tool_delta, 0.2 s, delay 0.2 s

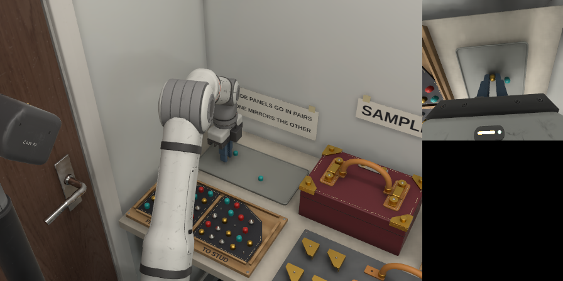R -6 1026 1125, -1 100 0, 54 0 84, 13. Camera 1849, -3 65 76, 100 5 0

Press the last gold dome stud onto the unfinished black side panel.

R477457461500500500487
